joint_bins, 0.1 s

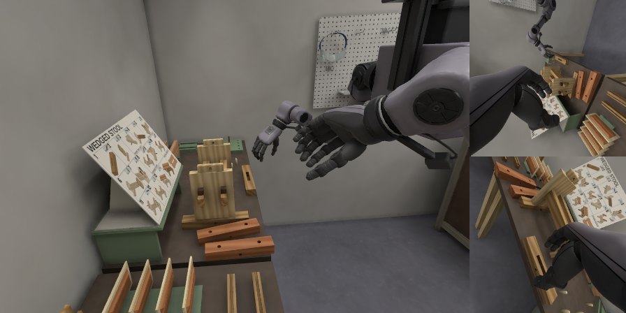R joints -5 29 137 26 -87 -9, 420 -330 956, 10 -21 -97, 90 44 0, 65, tips 15 7 124, 24 87 126, 5 87 125, -14 88 122, -36 86 110. L joints 40 45 117 97 -94 -78, 525 278 1204, 67 -25 -70, 35 94 0, 46, tips 15 -16 124, 23 -77 125, 5 -77 125, -14 -78 122, -35 -78 109. Torso joints 624. Base. Camera 734 663 1416, -15 -90 -40, -98 19 -5

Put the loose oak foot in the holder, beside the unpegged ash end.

128 127 123 124 132 138 174 128 128 128 128 128 128 128 128 128 128 128 128 128 128 128 128 128 128 128 128 128 123 128 128 128 128 128 128 128 128 128 128 128 128 128 128 128 128 128 128 128
